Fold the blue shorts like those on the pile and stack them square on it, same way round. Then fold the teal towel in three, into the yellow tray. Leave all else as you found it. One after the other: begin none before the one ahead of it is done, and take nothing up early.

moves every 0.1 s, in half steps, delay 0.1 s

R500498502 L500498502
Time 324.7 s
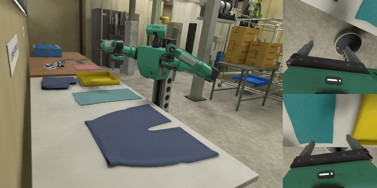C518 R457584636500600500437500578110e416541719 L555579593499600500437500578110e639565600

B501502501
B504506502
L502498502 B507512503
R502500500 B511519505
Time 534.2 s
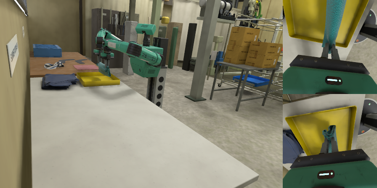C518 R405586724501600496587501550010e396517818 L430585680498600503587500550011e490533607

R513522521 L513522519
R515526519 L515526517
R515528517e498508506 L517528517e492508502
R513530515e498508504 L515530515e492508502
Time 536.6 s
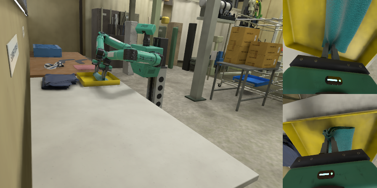C518 R395613722484598487585520549010e391527816 L420612678481598493585520549010e484544608

R484508493498500506500 L484508491496500506500
R486506493498500506500 L486506493
R488504493 L488506493498500504500
R492504496 L492504494
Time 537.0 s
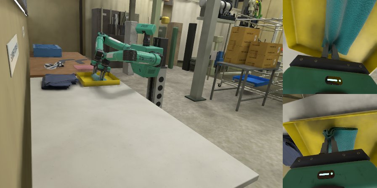C518 R391615721481597485584524549010e391528815 L416614677478597491584524549010e484545608

R494502496498500504500 L494502496498500504500
R496502496 L496502496
R496500498 L498500498
hold
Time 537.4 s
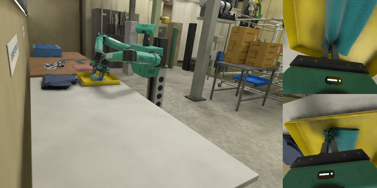C518 R390616720480597484584525549010e390529814 L415615676476597490584525548010e483545608

hold
R502498500500500502500
hold
hold
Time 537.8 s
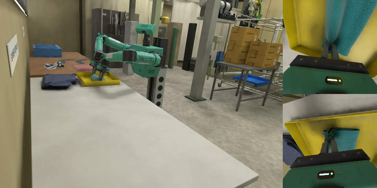C518 R389616719479597484584526549010e390529814 L415615676476597490584525548010e483545609

hold
L502498498
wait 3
R502500502 L502500500
L502502500
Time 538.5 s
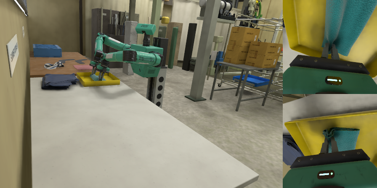C518 R389616719479597484584526549010e390529814 L415615675476597490584525548010e483545608

R502502502 L504504500
R504504502 L504504500
R504506502 L504506500
R504506502 L504506500500500502500
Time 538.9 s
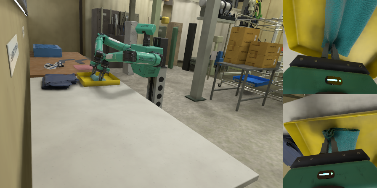C518 R390617720479597484584526548010e390529814 L415616675476597490584525548010e483546608

R502506500 L504506500
R502506500 L504506500
R504506502 L504506502
R504504502 L504504502
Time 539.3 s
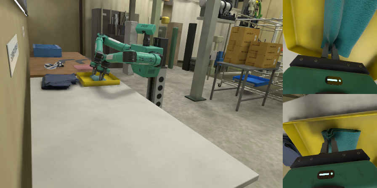C518 R390619720479597484584526549010e390530814 L415618676476597491584526549010e483547608

R502504502 L504504500
hold
R502502502
hold
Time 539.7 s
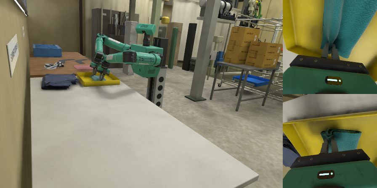C518 R390619720479596484584526548010e390531814 L416618676475596490583526548010e483547608

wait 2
R500500500502500498510 L500502500500500498510
R498500498502500496509 L498502498502500496509
R496500498504500494500 L498504498504500492500
R496498498506500492505 L498502496504500490505
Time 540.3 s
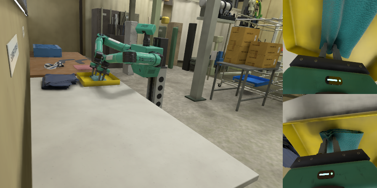C518 R390620720482597485584523549019e390531813 L415618675477597491584524549020e483548608

R496500498507500488500e499498484 L496502498507500488500
R496500496507500488504 L496502498509500486509
R496500496509500488500 L498502498509500486500e496504502
R498500498509500486505 L498502498507500486505
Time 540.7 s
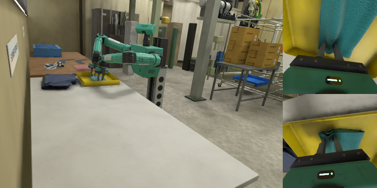C518 R389620719490599490586514550028e389531810 L414619675486599497586513550029e482549609

R498500498507500488500 L496502496507500488500
R498502498504500490505 L496502498506500490504
R498500496504500492500 L496502496504498492500
R496500496502500494504 L496502496502498494505
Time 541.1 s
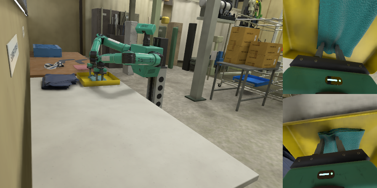C518 R388620719499600495586504550038e388532808 L413619674495600502587504550038e481550609

R496500498502500498500 L496502498
R496500500502500500505 L496502498500500500505
R498500498 L498502498
R498500498500500500505 L498502496500500500505
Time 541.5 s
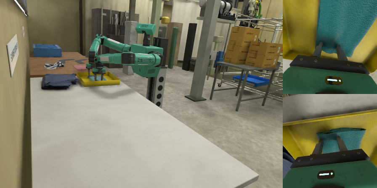C518 R387621718500600497586501550047e388533807 L412619674497600502586502551048e481550610

R496500498 L496502496
R496500498 L496502498
R498500498
hold
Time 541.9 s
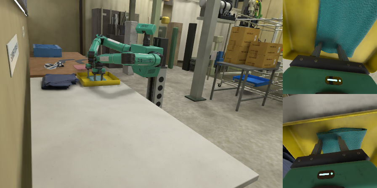C518 R386621717500600497586501550052e388533806 L411619673497600502586502551052e481551610

hold
R502494500 L502498500
R502488500 L502492500
R502480500 L502482500
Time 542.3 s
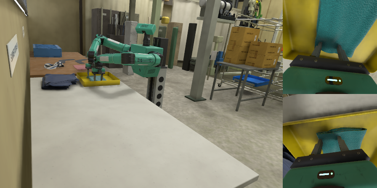C518 R386620717500600497586501550052e388533806 L411619673497600502586501551053e481550610

R502474500500500498504 L502474500500500498504
R502466500 L502466500
R502462502500500498513 L500462500502500500513
R504462502 L502462500
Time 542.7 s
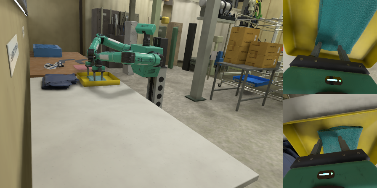C518 R386613717502600497586500550069e389530808 L411612673498600503586500551069e481548610

R504464502502500500513 L504464500500500500513e502480502
R506462502 L506462500e502474504
R508460504500500500513 L510460502500500500513
R508462506e508482508 L512460503
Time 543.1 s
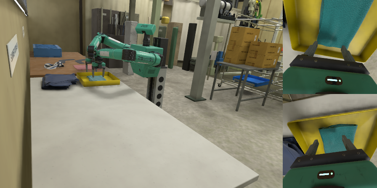C518 R386606718502600497586500550095e390527810 L412604673498600503586500551095e482543610

R508462508500500500510 L512462503500500500510
R510464508 L512464501
R510466508500500500505 L512468501500500500505
R508476506 L510476502
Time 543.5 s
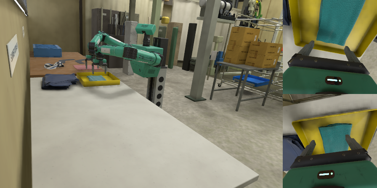C518 R388598720502600497586500550110e392523812 L414597674498600503586500550110e484539609

R506484504 L506484502
L504490500
R502496500
hold
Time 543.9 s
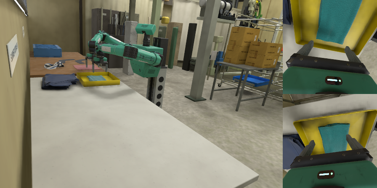C518 R388596720502600497586500550110e393523813 L415595674498600503586500551110e485538609

hold
hold
hold
R504498500
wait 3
R504492502 L506492498
R506486502 L514482497
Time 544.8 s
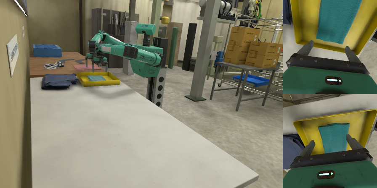C518 R389596720502600497586500550110e393522813 L415594674498600503586500550110e485538609

R510476504 L524468493
R514468507 L533458490
R517460511 L543450486
R521456513 L549444484e539472484
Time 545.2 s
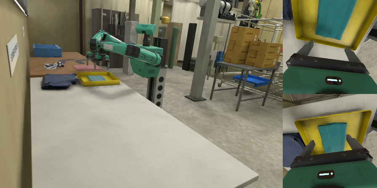C518 R391589722502600497586500550110e394520815 L422586671498600503586501550110e491535606

R523454513 L553446481
R523456515e513478513 L557450481
R525458515 L559458479
R527460517 L561464477
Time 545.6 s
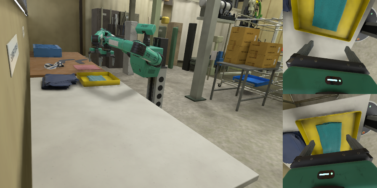C518 R396580725502600497587500550110e397515819 L434576667497600503586501550110e502530601

R527464519 L561468477500500498500
R529464519 L563470475
R531466522 L565472475
R533468524 L569472473e565496481
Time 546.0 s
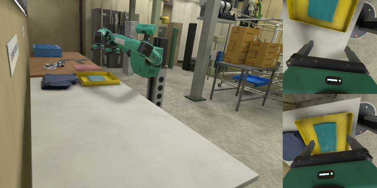C518 R402573729502600497586500550110e400513823 L447570662498600503586500550110e514530596

R535470526 L571476473e569500481
R535472526 L569482471e569506481
R533476524 L563488475
R527482519 L553490479
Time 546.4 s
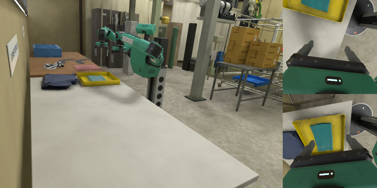C518 R409567734502600497586500550110e403511828 L462566656498600503586500550110e530530592

R521488517 L539494484
R513490511 L524496491
R508494506 L512498497
hold
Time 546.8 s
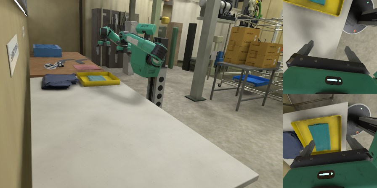C518 R412565736502600497586500550110e404510830 L468565653498600503586500550110e536532591

hold
hold
hold
hold
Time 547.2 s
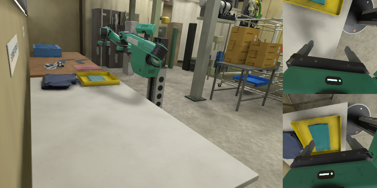C518 R412565736502600497586500550110e404510830 L468565653498600503586500550110e536532591

hold
hold
hold
hold
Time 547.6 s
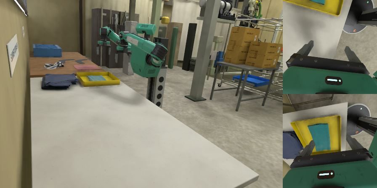C518 R412565736502600497586500550110e404510830 L468565653498600503586500550110e536532591

done
